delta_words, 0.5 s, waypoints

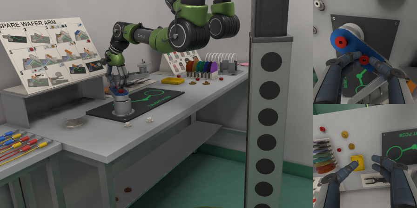R 135 174 1577, 0 100 0, -60 0 -80, 32, tips 0 -25 145, 12 24 147, -12 24 147. L -186 289 1225, -1 100 1, -81 -1 59, 16, tips 0 17 144, 12 -16 146, -12 -15 146. Base. Camera 403, -2 30 95, 100 6 0

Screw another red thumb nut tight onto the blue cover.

R right 0 close 1t500501500i500500500m500500500 L left 2 near 2 ccw 47 open 4t500502500i500498500m500498500 B500500500
